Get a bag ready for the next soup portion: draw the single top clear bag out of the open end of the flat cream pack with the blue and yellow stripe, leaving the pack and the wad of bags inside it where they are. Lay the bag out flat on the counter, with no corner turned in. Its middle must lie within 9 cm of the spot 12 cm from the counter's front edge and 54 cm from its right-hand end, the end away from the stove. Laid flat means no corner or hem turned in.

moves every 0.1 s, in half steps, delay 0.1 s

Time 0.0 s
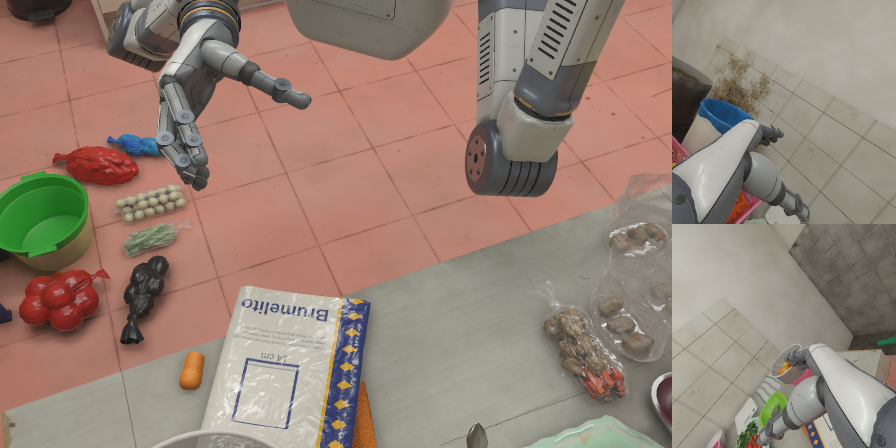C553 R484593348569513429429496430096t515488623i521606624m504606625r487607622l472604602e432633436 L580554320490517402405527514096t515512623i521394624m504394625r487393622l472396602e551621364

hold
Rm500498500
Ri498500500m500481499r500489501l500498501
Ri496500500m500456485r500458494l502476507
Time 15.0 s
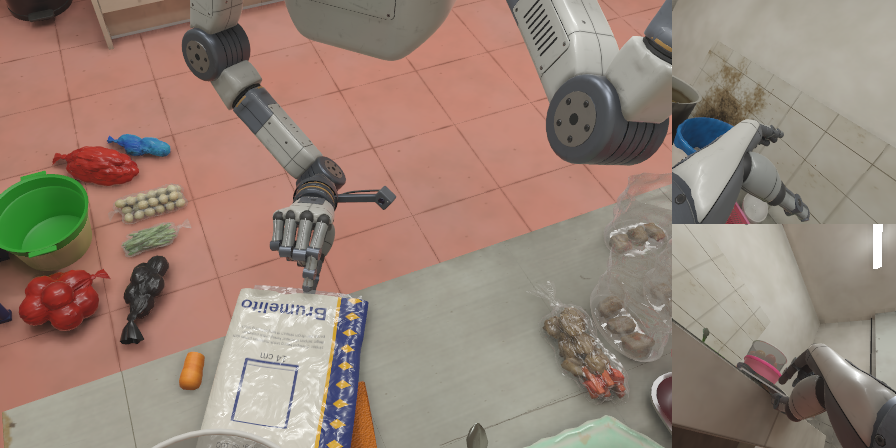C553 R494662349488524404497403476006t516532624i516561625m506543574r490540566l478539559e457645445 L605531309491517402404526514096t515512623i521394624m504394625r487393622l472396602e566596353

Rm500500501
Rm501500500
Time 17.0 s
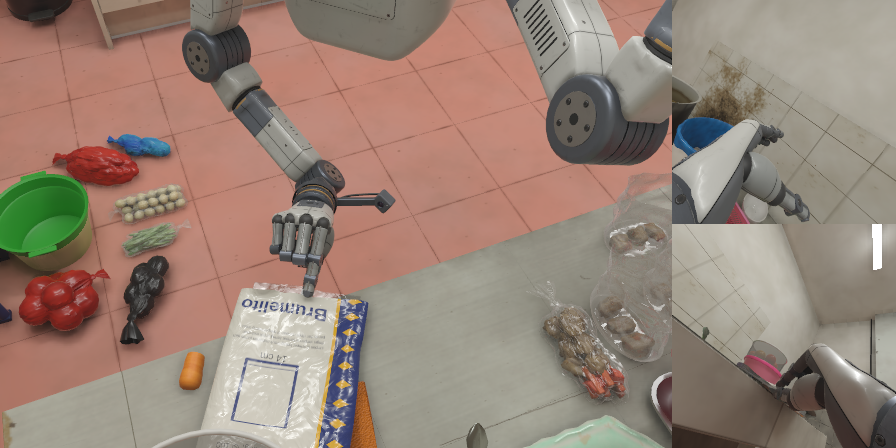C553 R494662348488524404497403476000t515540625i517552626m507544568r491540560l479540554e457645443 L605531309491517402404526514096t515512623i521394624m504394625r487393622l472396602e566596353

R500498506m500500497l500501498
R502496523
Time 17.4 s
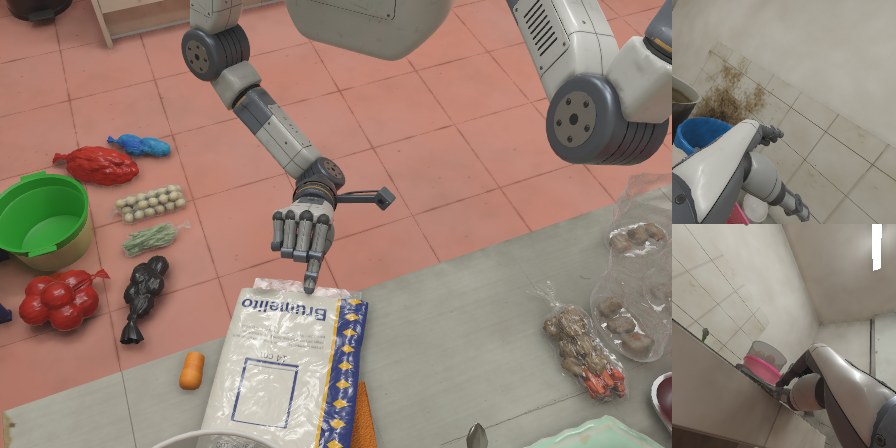C553 R494662350489524404497403476000t515540625i518552626m507544564r490541557l479540552e456645445 L605531309491517402404526514096t515512623i521394624m504394625r487393622l472396602e566596353

R508490560502500499500m500501499
R508488562r500501499
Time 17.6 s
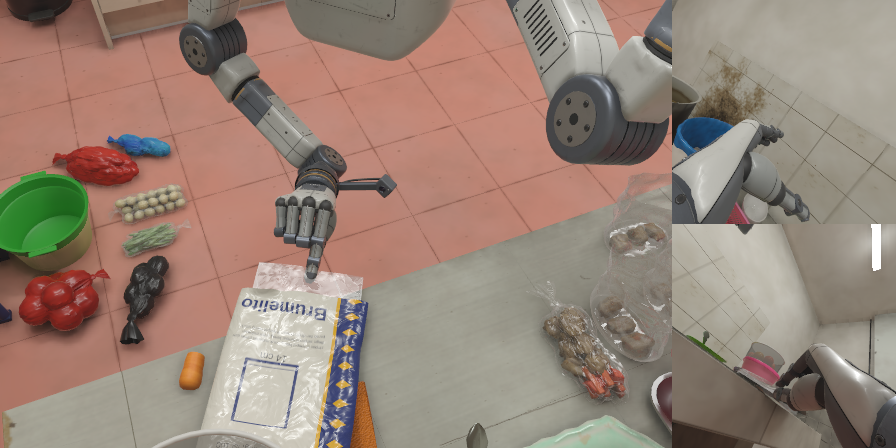C553 R495661356488525404497403475000t515540625i518552626m507544563r490542557l478541551e455645450 L605531309491517402404526514096t515512623i521394624m504394625r487393622l472396602e566596353

R506486560502498501500
R506482562502494501500r500501499
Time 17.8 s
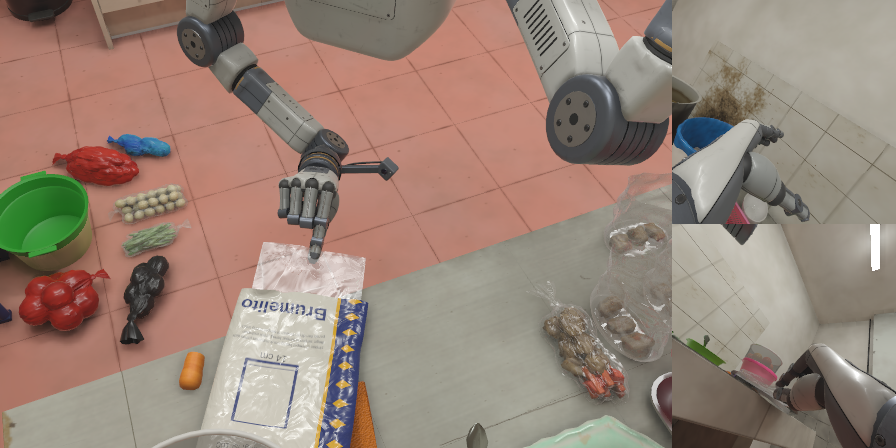C553 R496660363489526404497404474000t515540625i518552626m507545563r490542556l478541551e453645455 L605531309491517402404526514096t515512623i521394624m504394625r487393622l472396602e566596353

R508474562500490500500
R507464564498484499500
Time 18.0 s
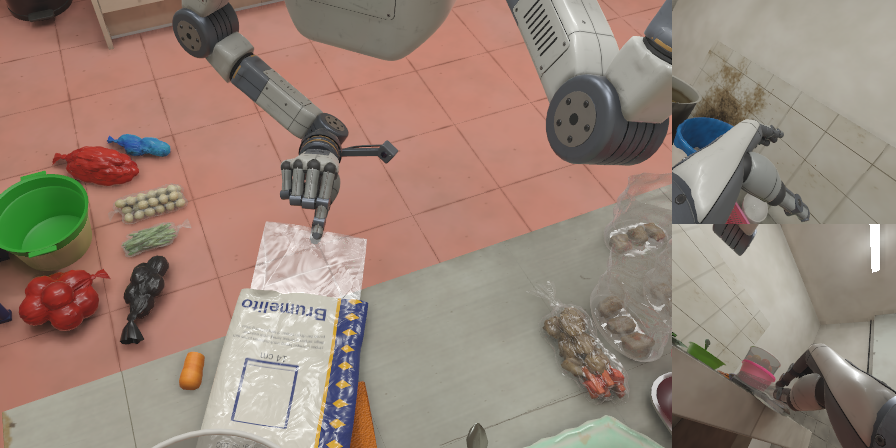C553 R496658370490527404498404473000t515540625i518552626m507545563r490542556l478541551e450644460 L605531309491517402404526514096t515512623i521394624m504394625r487393622l472396602e566596353

R505452557496478499500
R505438543494472498500
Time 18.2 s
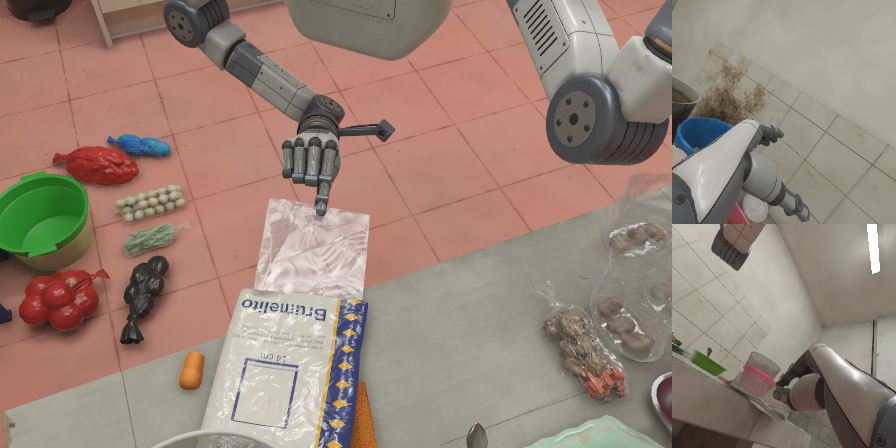C553 R497654377496527404499404473000t515540625i518552626m507545563r490543556l478541551e446642464 L605531309491517402404526514096t515512623i521394624m504394625r487393622l472396602e566596353

R508428523490468497500
R512422503488464497500
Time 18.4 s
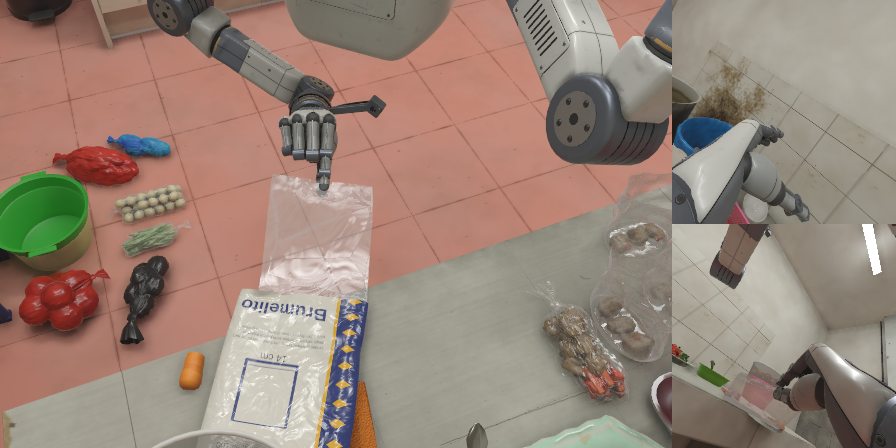C553 R499646382509525403502403475000t515539625i518552626m507545563r490543556l478541551e436637467 L605531309491517402404526514096t515512623i521394624m504394625r487393622l472396602e566596353

R514418485490464499500
R521416470492466500500
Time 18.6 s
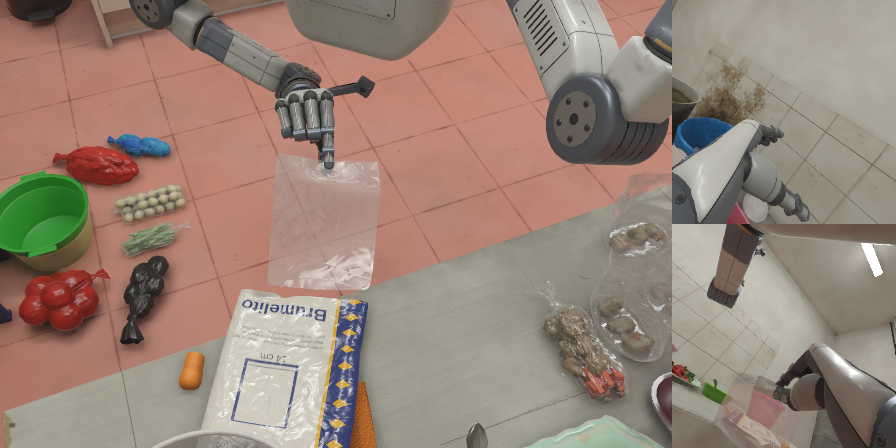C553 R500639383519521404503402479000t515539625i518552626m507545563r490543556l478541551e433636465 L605531309491517402404526514096t515512623i521394624m504394625r487393622l472396602e566596353

R528420458498470499500
R538432444506476502500
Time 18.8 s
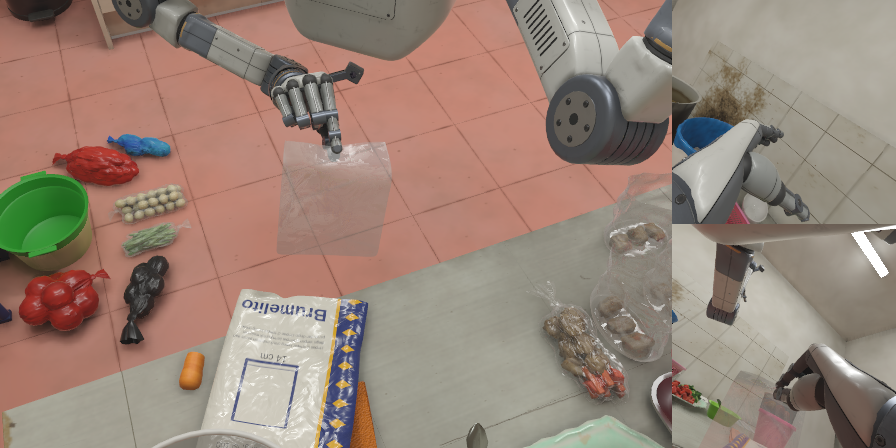C553 R503630380531519407506402482000t515539626i518552626m507545563r490543556l478541551e428633462 L605531309491517402404526514096t515512623i521394624m504394625r487393622l472396602e566596353

R544442438511482505500
R541456441512488508500e543528464
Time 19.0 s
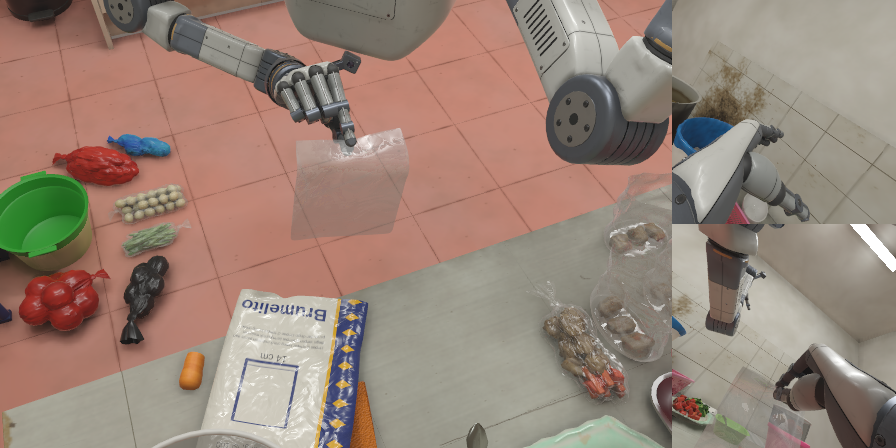C553 R508621372541522411509402480000t515539626i518552626m507545563r490543556l478541551e430635454 L605531309491517402404526514096t515512623i521394624m504394625r487393622l472396602e566596353

R538462444513492506500e551530464
R534470451511492505500e541520455
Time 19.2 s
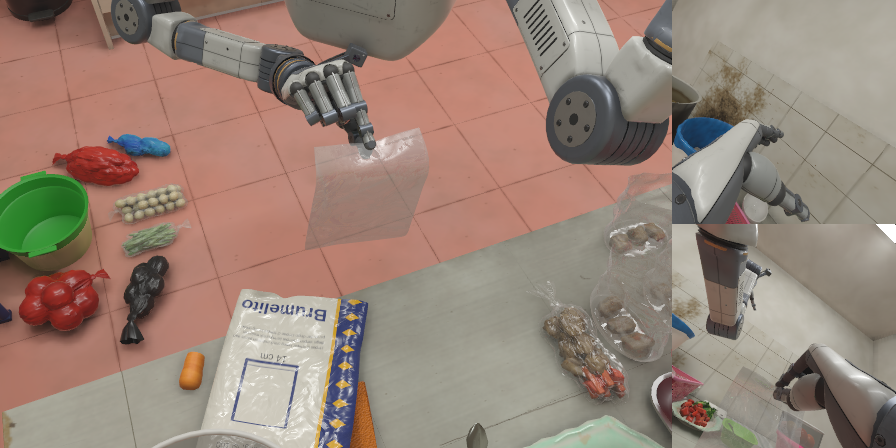C553 R513617366543528414513404476000t515539626i518552626m507545563r490543556l478541551e435638450 L605531309491517402404526514096t515512623i521394624m504394625r487393622l472396602e566596353

R528476460509494505500e519502445
R518486474507498504500e505494454
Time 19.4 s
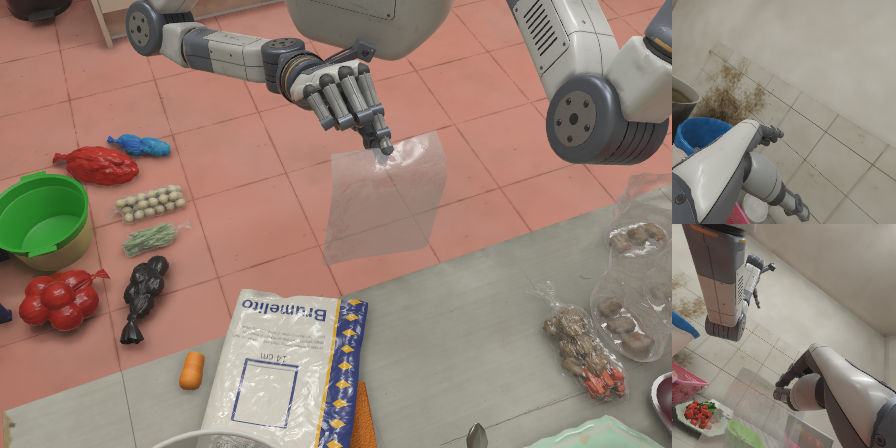C553 R516614363545531416515405473000t515539626i518552626m507545563r490543556l478541551e437639447 L605531309491517402404526514096t515512623i521394624m504394625r487393622l472396602e566596353

R507496489
hold
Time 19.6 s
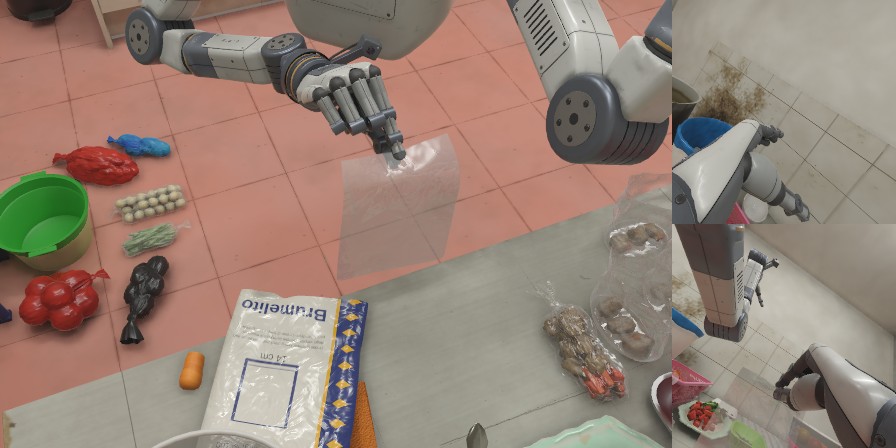C553 R518612359546534418517406471000t515539625i518552626m507545563r490543556l478541551e437638442 L605531309491517402404526514096t515512623i521394624m504394625r487393622l472396602e566596353

hold
hold
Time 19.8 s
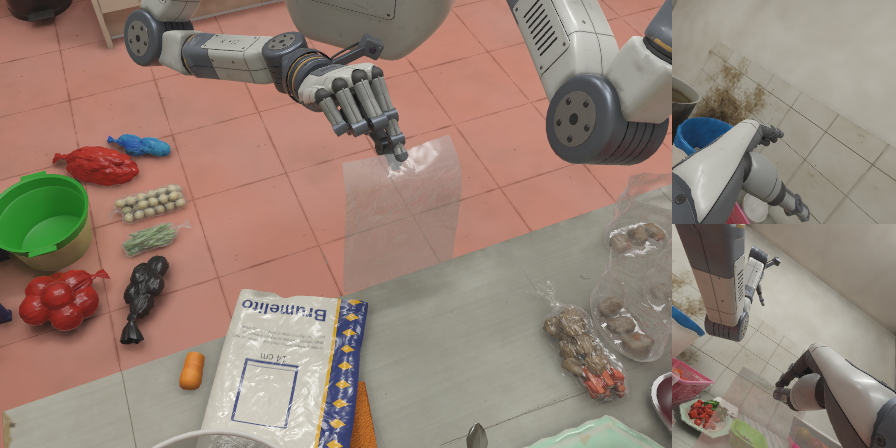C553 R518612359545534418517406470000t515539625i518552626m507545563r490543556l478541551e437638441 L605531309491517402404526514096t515512623i521394624m504394625r487393622l472396602e566596353

hold
hold
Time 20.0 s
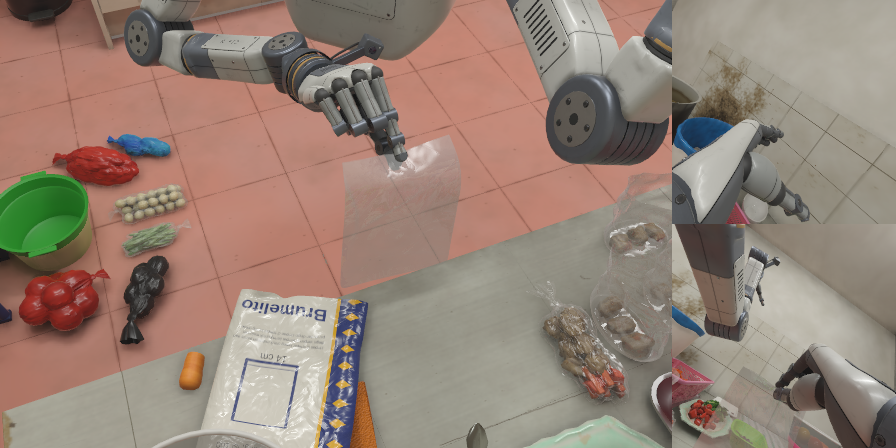C553 R518613359545534418517406470000t515539625i518552626m507545563r490543556l478541551e437638441 L605531309491517402404526514096t515512623i521394624m504394625r487393622l472396602e566596353

hold
hold
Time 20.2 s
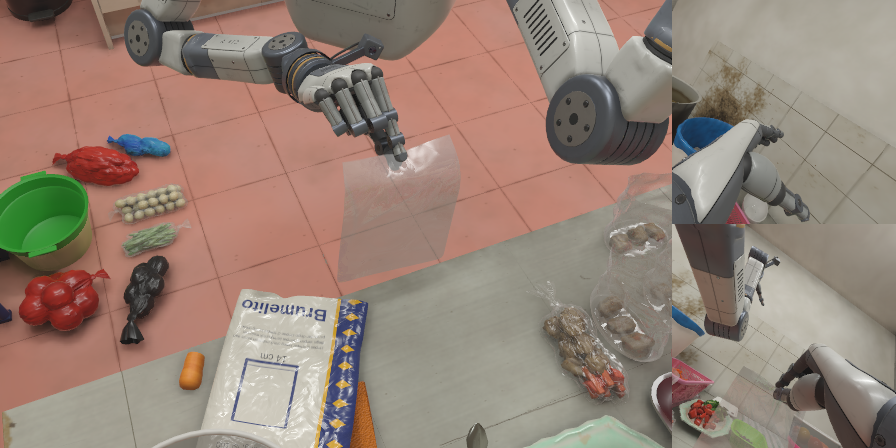C553 R518613359545534418517406470000t515539625i518552626m507545563r490543556l478541551e437638442 L605531309491517402404526514096t515512623i521394624m504394625r487393622l472396602e566596353

hold
hold
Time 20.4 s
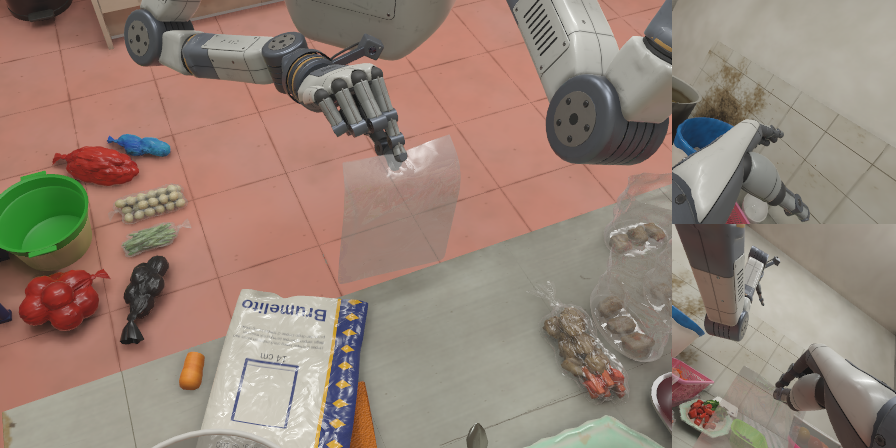C553 R518613359545534418517406470000t515539625i518552626m507545563r490543556l478541551e437638442 L605531309491517402404526514096t515512623i521394624m504394625r487393622l472396602e566596353

hold
R509498484502500501500
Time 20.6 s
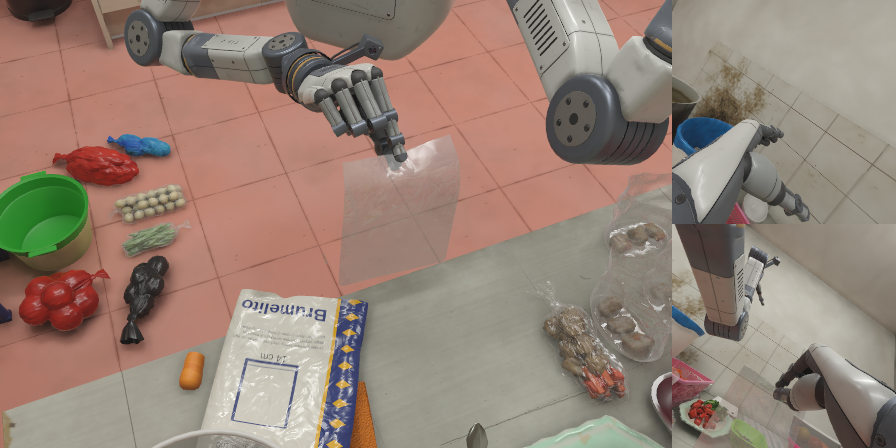C553 R518613359545534418517406470000t515539625i518552626m507545563r490543556l478541551e437638442 L605531309491517402404526514096t515512623i521394624m504394625r487393622l472396602e566596353

R518496465506502502500
R531494442507502504500
